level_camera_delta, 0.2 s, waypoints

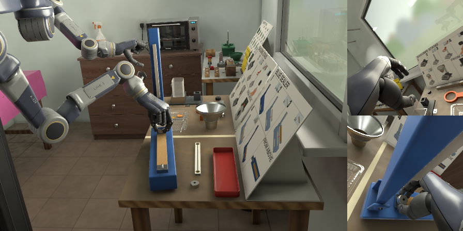R -79 470 1060, 0 100 0, 95 0 -31, 19, tips 13 31 125, 24 64 126, 6 65 125, -10 40 65, -21 39 59. L -140 281 1381, 67 71 22, -67 71 -22, 48, tips 15 -15 124, 24 -78 125, 6 -79 125, -10 -40 66, -21 -39 59. Base. Camera 554, -3 37 93, 100 7 0

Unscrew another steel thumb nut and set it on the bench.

R501500499500500500484t504515495i499495498m499495498r500500499l501500497 L500500499500499500500t500500500i500500500m500500500r500500500l500500500 B501501500
